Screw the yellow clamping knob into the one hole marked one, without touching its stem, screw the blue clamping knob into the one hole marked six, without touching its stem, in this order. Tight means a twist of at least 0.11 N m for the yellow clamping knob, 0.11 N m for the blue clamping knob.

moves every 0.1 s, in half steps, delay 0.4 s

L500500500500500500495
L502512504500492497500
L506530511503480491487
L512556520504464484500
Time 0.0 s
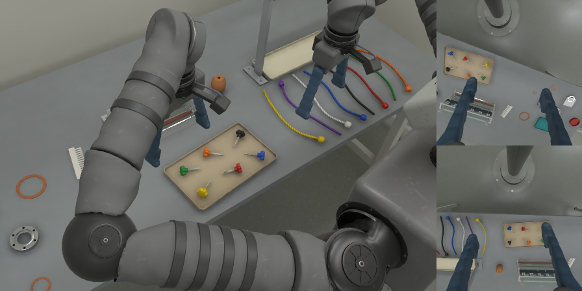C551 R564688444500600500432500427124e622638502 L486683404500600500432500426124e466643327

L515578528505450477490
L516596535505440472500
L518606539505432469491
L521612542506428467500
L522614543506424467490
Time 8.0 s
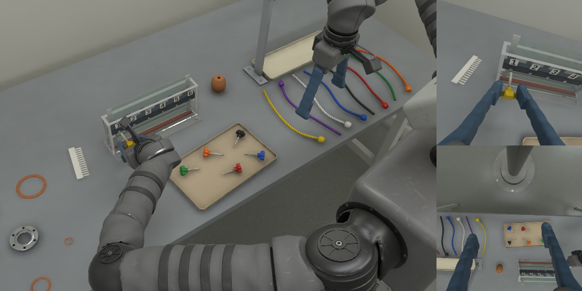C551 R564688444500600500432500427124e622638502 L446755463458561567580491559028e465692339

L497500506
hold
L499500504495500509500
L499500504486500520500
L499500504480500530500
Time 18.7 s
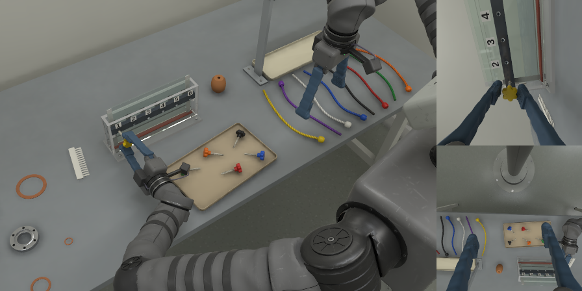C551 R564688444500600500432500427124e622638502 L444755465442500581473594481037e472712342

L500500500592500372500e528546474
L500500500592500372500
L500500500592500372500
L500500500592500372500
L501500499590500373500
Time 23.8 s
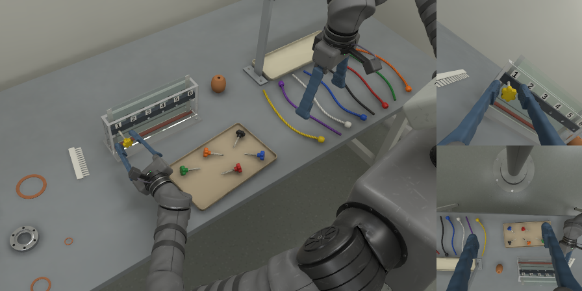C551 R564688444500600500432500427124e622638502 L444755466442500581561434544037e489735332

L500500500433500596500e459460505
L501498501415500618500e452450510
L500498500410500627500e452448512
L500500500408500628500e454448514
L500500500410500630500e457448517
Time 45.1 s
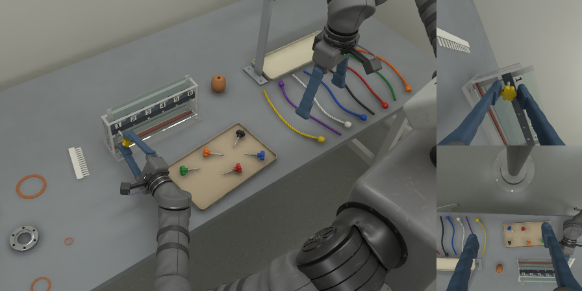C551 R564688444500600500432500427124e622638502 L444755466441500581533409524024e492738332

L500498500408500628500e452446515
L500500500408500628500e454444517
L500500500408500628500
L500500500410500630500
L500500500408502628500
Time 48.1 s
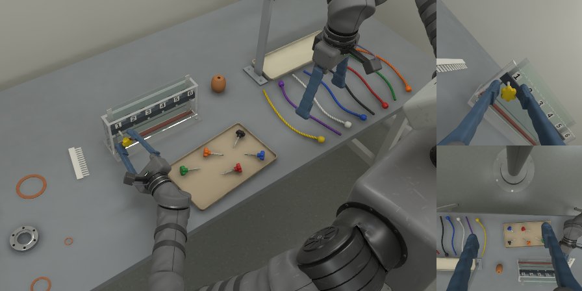C551 R564688444500600500432500427124e622638502 L444755466442500581549420535037e489735332

hold
hold
L500500500499500501483
L500500500493500510500
L500500500469500545500
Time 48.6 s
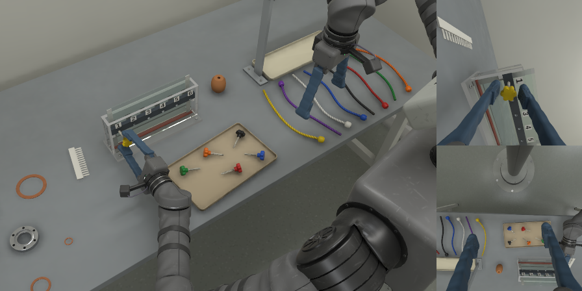C551 R564688444500600500432500427124e622638502 L444755466441500581530407522037e492738332

L500500500441500582500
L500498500422502611500
L500498500414502622500e449446510
L500498500410502627500e451444514
L500498500408500628500e454446517
L500498500410500630500e459448519
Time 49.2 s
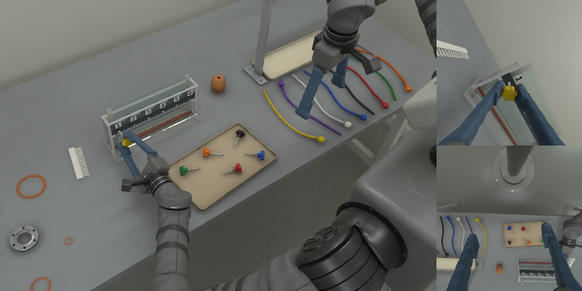C551 R564688444500600500432500427124e622638502 L444755466441500581559432543024e488734333

L500498500410500630500e464450521
L500498500410500630500e465450522
L500500500408500628500
L500498500408500628500
L500498500408500628500
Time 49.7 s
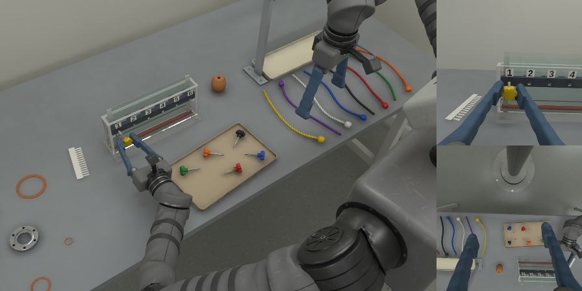C551 R564688444500600500432500427124e622638502 L444755466441500581572545552024e479723336

L499498499408500628500
L499498499415500621513e478450529
L499498499440500586500
L499498499471500539500
L501500499516502474500
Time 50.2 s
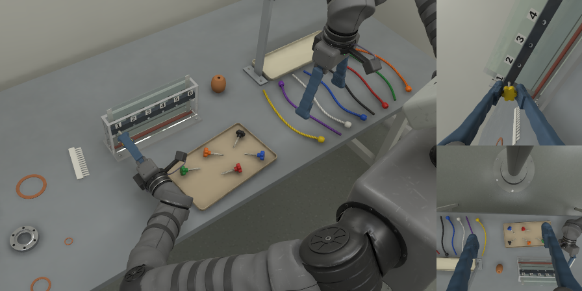C551 R564688444500600500432500427124e622638502 L444755466441500581508600505024e473714341

L501502499553502424500
L501502499577500391500
L500500500588500376500
L500500500590500373500e525546474
L500500500592500372500e526546475
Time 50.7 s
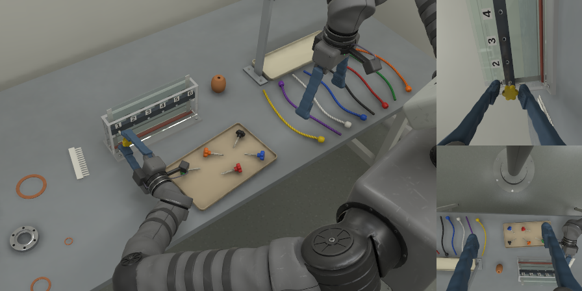C551 R564688444500600500432500427124e622638502 L444755466442500581496600497037e472711342

L500500500592500372500e528546477
L500500500592500372500e532548478
L500500500592500372500e535550478
L500500500590500373500e538550481
L499500499590500373500e541550483
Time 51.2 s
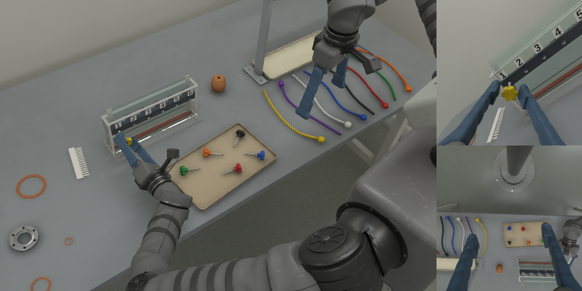C551 R564688444500600500432500427124e622638502 L444755466442500581566558547037e477721337

L500500497590500373500e545550485
L500500497592500372500e548552488
L501500499586500378483
L499500499562498412500
L500500500529498461500
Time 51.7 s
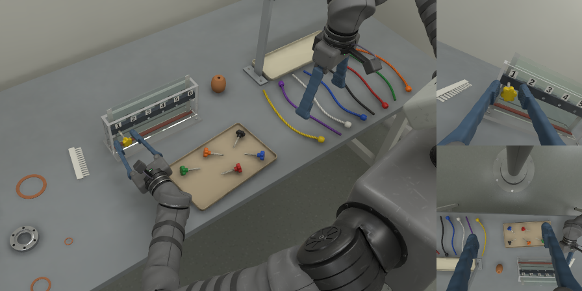C551 R564688444500600500432500427124e622638502 L444755466442500581572453552037e485731333

L499500501484500526500
L500500500447500576500
L500498500422500611500e454452508
L500498500412500624500e449446513
L500498500408500628500e451444514
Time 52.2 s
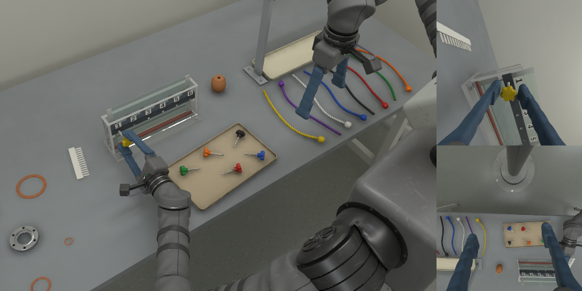C551 R564688444500600500432500427124e622638502 L444755466441500581536411526023e491737332

L500500500408500628500e457446517
L500500500408500628500
L500500500408502628500
L500500500408502628500
L500500500410502630500
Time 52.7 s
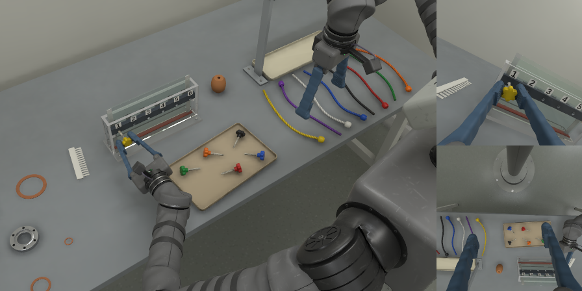C551 R564688444500600500432500427124e622638502 L444755466441500581581502559022e482727335

L499500499410500630500e470450526
L500500497410500630500e471448528
L500500497408500628500
L500498497414500620515
L500498497438500585500
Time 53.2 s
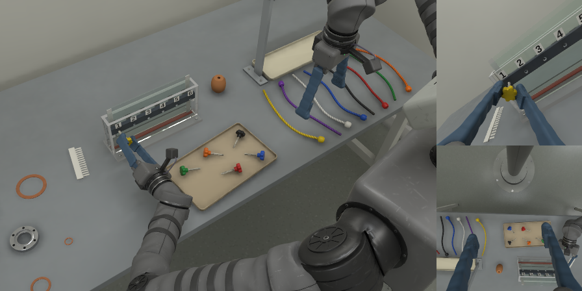C551 R564688444500600500432500427124e622638502 L444755466442500581542586530022e476718339

L500498497473500540500
L500498497518500476500
L500498497553500424500
L501500499578500389500e518538473
L501500501588500376500e522542474
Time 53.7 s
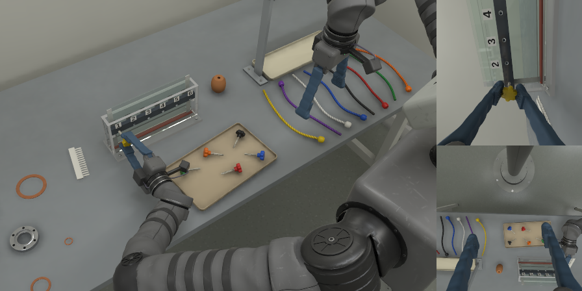C551 R564688444500600500432500427124e622638502 L444755466441500581473594480022e472710344

L500500500590500373500e525544474
L500500500592500372500e528548474
L499500499592500372500e529548475
L500500500592500372500
L500500500590500373500
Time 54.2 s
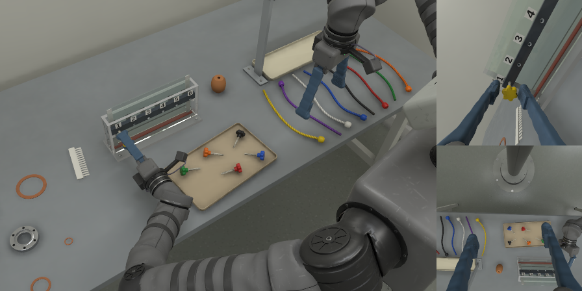C551 R564688444500600500432500427124e622638502 L444755466441500581539588528037e475717339

L500500500590500373500
L499500499592500372500e541550483
L499500499592498372500e544550486
L499500499592498372500e546550489
L500500500586500380500
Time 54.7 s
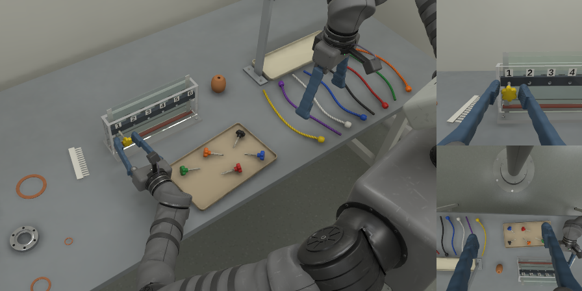C551 R564688444500600500432500427124e622638502 L444755466442500581580485558037e482727335

L500500497563500414500
L500500497534500452500
hold
hold
hold
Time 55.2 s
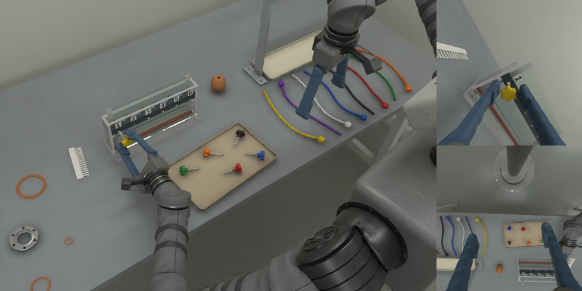C551 R564688444500600500432500427124e622638502 L444755466442500581538411527037e491737332

hold
L499500501499500501483
L500500503495500509500
L500500503470500543500
L501500501443500581500
L500500500422500611500
L500500500414500622500e451446511
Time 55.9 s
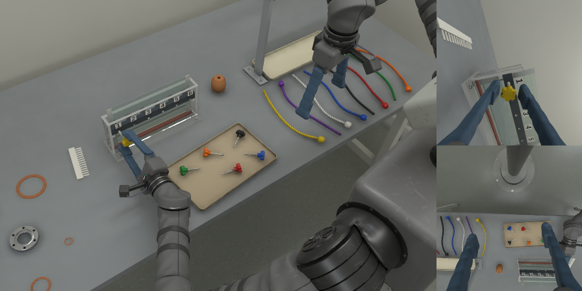C551 R564688444500600500432500427124e622638502 L444755466441500581531407522037e492738332

L500498500410500627500e452444515
L500498500408500628500e454444517
L500498500408500628497e461448518
L500500500410502630500e464448521
L500500500410502630500e467450521
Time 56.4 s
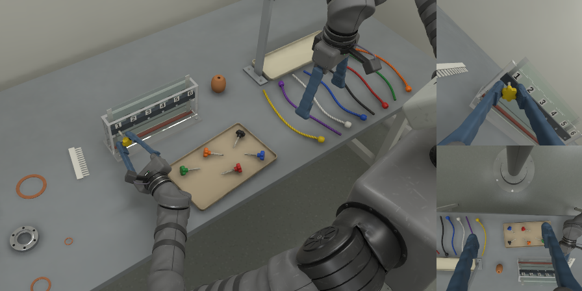C551 R564688444500600500432500427124e622638502 L444755466441500581574459553023e484730334

L500500500410502630500e469450523
L500500500408500628500e471450525
L500500497408500628500e472450526
L500498497408500628500e475450529
L500498497414500622514
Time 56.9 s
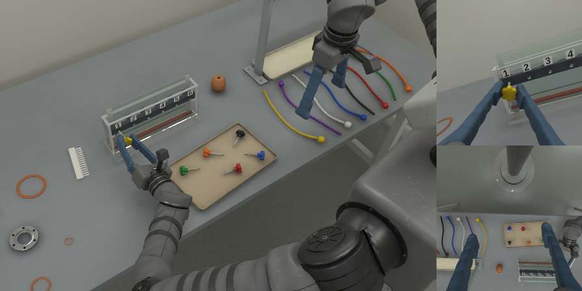C551 R564688444500600500432500427124e622638502 L444755466442500581562564545023e476719338

L500498497440500586500
L500498497471500539500
L500498497516500474500
L500500500553500424500
L501502501578500389500
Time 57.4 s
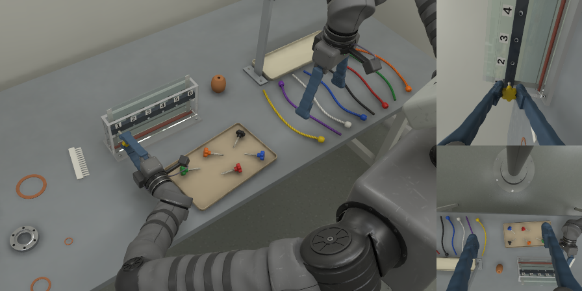C551 R564688444500600500432500427124e622638502 L444755467441500581477596484025e472710344

L500500500588500376500e522544474
L500500500590500373500e523544475
L500500500590500373500e526544475
L500500500592500372500e531548477
L500500500592500372500e532550478
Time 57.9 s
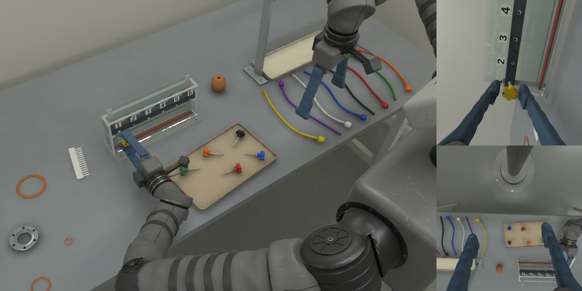C551 R564688444500600500432500427124e622638502 L444755466441500581514599509037e474715340

L499500499592500372500e536550479
L500500500592500372500e538550481
L499500499592500372500e541552483
L499500499590500373500e544552486
L500500497590498373500e548552488
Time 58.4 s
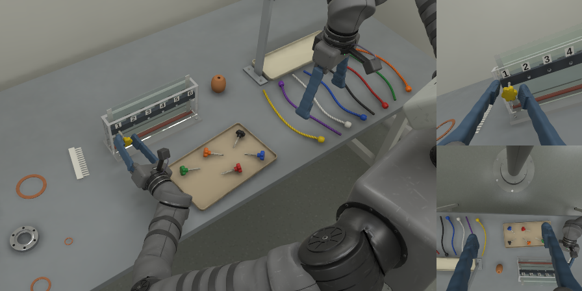C551 R564688444500600500432500427124e622638502 L444755466442500581580518557037e480725336

L501500499585498379483
L500500500560498414500
L500500500529500461500
L497500500484500526500
L500498500447500576500
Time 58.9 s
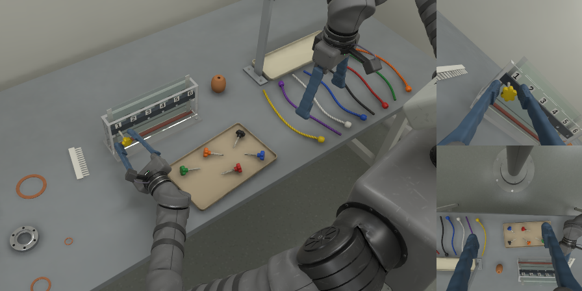C551 R564688444500600500432500427124e622638502 L444755466441500581549420535037e489735333

L500498500423500609500
L500498500414500622500e451446511
L500498500411500628500e452444515
L500500500408502628500
L500500500408500628500
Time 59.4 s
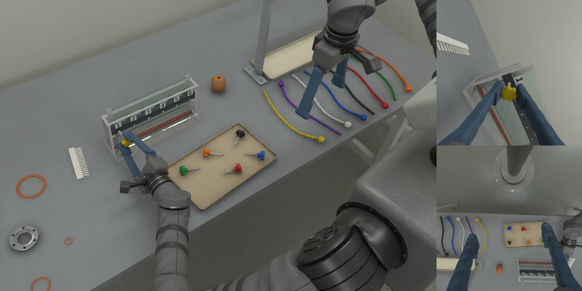C551 R564688444500600500432500427124e622638502 L443755466441500581553424539024e488734333

L500500500408500628500
L500500500410500630500
L500500500408502628500e467448523
L499500499408502628500e468446525
L499500499408500628500e471446528
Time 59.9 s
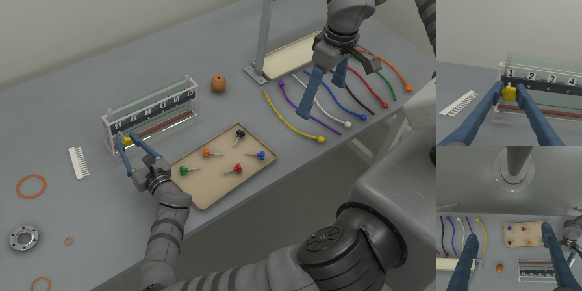C551 R564688444500600500432500427124e622638502 L444755466441500581576535555024e479723336

L499500499408500628500e475448529
L499498499414500622513e478452529
L499498499437500586500
L500498497471500539500
L500498497518500476500
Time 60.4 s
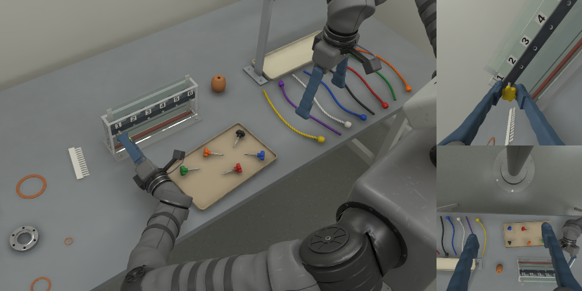C551 R564688444500600500432500427124e622638502 L444755467441500581517598512023e473713342

L501500499553500424500
L500502500578500389500
L500500500588500376500e521544473
L500500500590500373500
L500500500592500372500
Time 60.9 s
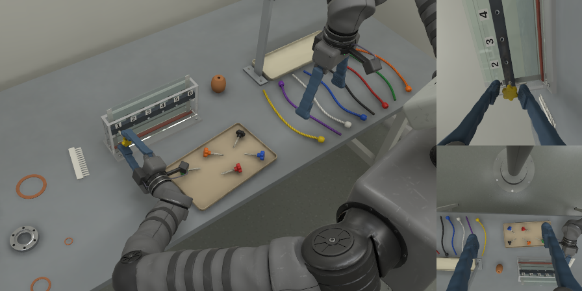C551 R564688444500600500432500427124e622638502 L443755466441500581482597486037e472711343

L500500500592500372500
L500500500592500372500e531548477
L500500500592500372500e533546479
L500500500592500372500e536548482
L500500497592500372500e541550483
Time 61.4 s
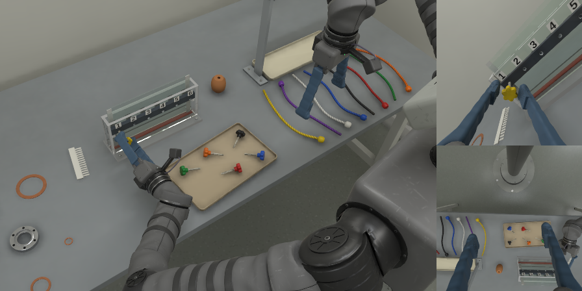C551 R564688444500600500432500427124e622638502 L444755466441500581560567543037e477721337

L500500497590500373500e543552483
L499500499590500373500e548552488
L500500500586498380500e549550492
L499500499562498412500
L501500499536498451500
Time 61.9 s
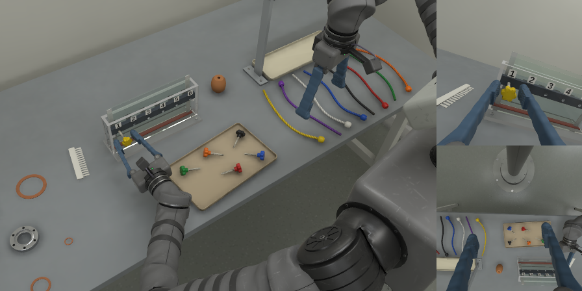C551 R564688444500600500432500427124e622638502 L443755466442500581575463554037e485731333

hold
hold
L500500500
hold
L499500501499500501483
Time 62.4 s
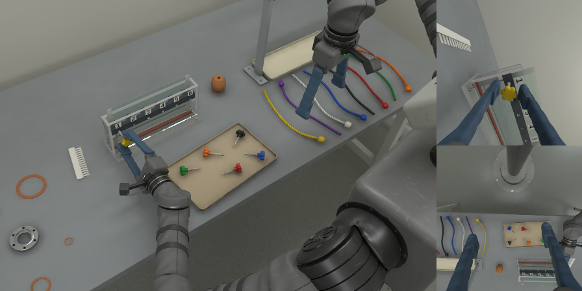C551 R564688444500600500432500427124e622638502 L443755466441500581531408523037e491738332

L499500501497500503500
L499500501482502524500
L500500500456500563500
L500500500432500598500
L501498501417500619500
L500500500410500624500e451444514
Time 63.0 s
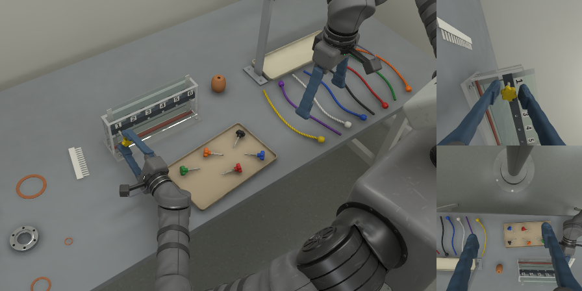C551 R564688444500600500432500427124e622638502 L443755466441500581531408523037e491737333

L500500500408500628500e452444515
L500500500408500628500e455444518
L500500500408500628500e462448519
L500500500408500628500e465450522
L500500500408500628500e468450522
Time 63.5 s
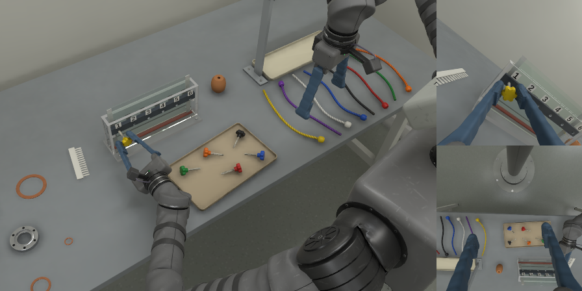C551 R564688444500600500432500427124e622638502 L443755467441499581577469556024e483728335

L499500499410500630500e471450525
L499500499410500630500
L499500499408500628500
L499500499408500628500
L499498499425500605513
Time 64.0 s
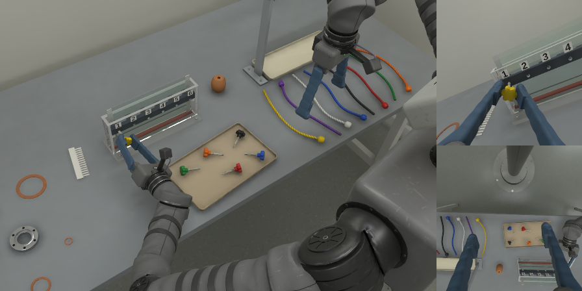C551 R564688444500600500432500427124e622638502 L444755467441500581549579535024e476718339

L499498499454500566500
L499498499496500507500
L500498497537500447500e505514486
L501500499567500404500e514530477
L501500501583500381500e518540473
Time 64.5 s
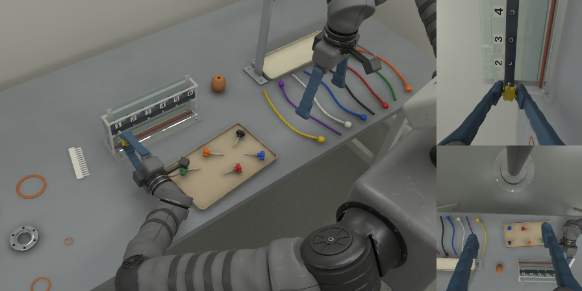C551 R564688444500600500432500427124e622638502 L444755467441500581478596484024e472710344

L500500500590500373500e523546473
L500500500592500372500
L500500500592500372500
L500500500590500373500
L500500500590500373500e533550479
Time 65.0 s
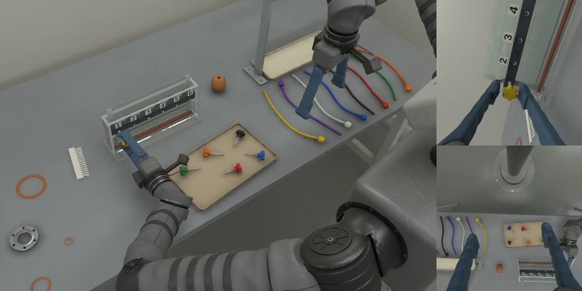C551 R564688444500600500432500427124e622638502 L443755466441501581522596515037e474716340

L499500499592500375500e535548481
L500500497592500372500e538548484
L500500497592500372500e542550485
L500500497592500372500e546552486
L500500500592498372500e551554490
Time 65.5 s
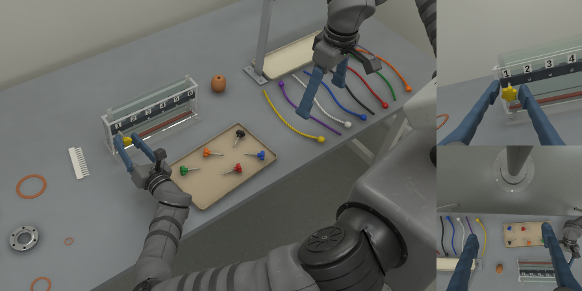C551 R564688444500600500432500427124e622638502 L443755467442501581580518557037e481726335

L499500499575498395483
L500500500546500434500
L499500499506500494500
L500500500463500553500
L500500500433500596500
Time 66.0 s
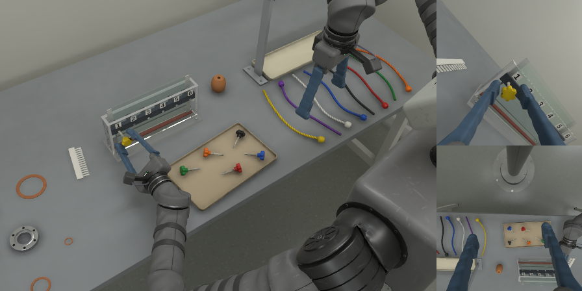C551 R564688444500600500432500427124e622638502 L443755467441500581548420535037e490736333

L501498501415500618500e452448512
L500500500411500625500e451444514
L500500500410500627500e454444517
L500500500408500628500
L500500500408500628500
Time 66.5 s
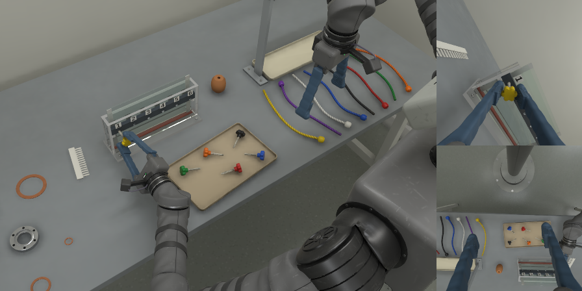C551 R564688444500600500432500427124e622638502 L443755466441499581559432543024e487733333

L500500500408500628500
L500500500408500628500
L499500499408500628500e468448525
L499500499408502628500e471446528
L499500499408502628500e472446529
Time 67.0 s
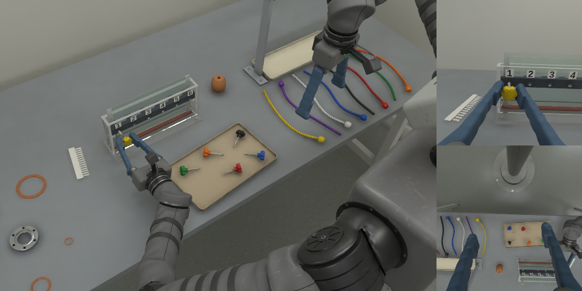C551 R564688444500600500432500427124e622638502 L443755467441500581572545552024e478722337

L499500499408502628500e477448530
L499498499425500605513e481458526
L499498499454500566500
L499498499496500507500
L499498499537500447500
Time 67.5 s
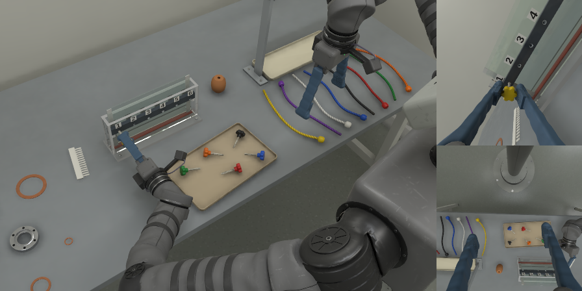C551 R564688444500600500432500427124e622638502 L444755467442500581508600506024e473712343

L501500499567500404500
L501500499583500381500
L501500499589500375500e522546471
L499500499590500373500e525544474
L500498500590500373500e528546477
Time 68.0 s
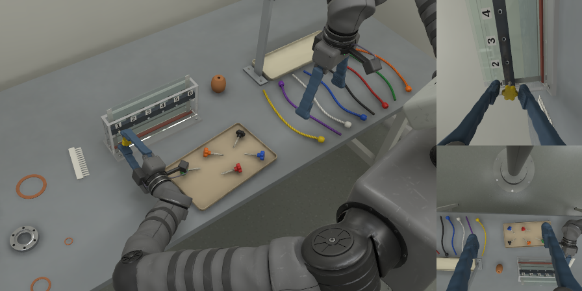C551 R564688444500600500432500427124e622638502 L443755466441500581489599491037e473712343

L500500500592500372500e531548477
L500500500592500372500e533550479
L500500500592500372500e535550481
L499500499592500372500e539550482
L499500499592498372500e542552485
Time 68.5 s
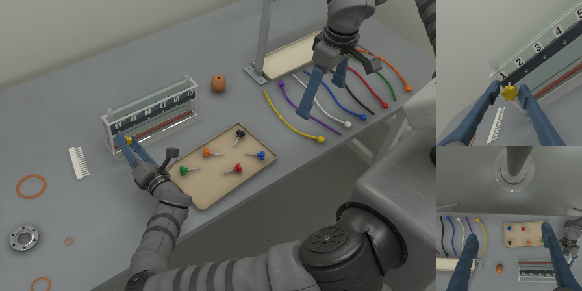C551 R564688444500600500432500427124e622638502 L443755467442501581566559547037e478721337

L499500499592498372500e546552486
L500500500592498372500e549552489
L500500497575500395500
L500500497548500432500
hold
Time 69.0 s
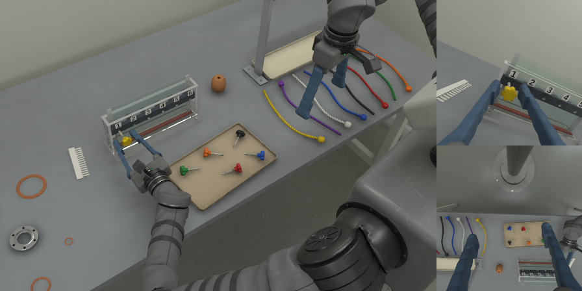C551 R564688444500600500432500427124e622638502 L443755467441500581567443548037e486732334

hold
hold
hold
L501500501499500501482
L500500503493500510500
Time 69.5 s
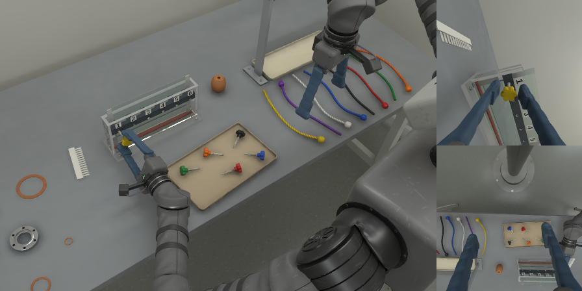C551 R564688444500600500432500427124e622638502 L443755466441500581530407522037e491737332

L500500503470500543500
L499500501444500582500
L500500500422500611500
L500498500412500624500
L500498500410500627500e454446514
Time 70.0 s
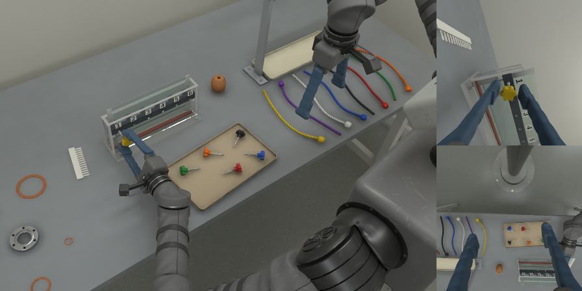C551 R564688444500600500432500427124e622638502 L443755467441500581536410526035e490736333

L500498500408500628500e454444517
L500498500408500628500e458444518
L500498500410500630500e462448519
L501498499410502630500e467450521
L501498499408502628500e469450523
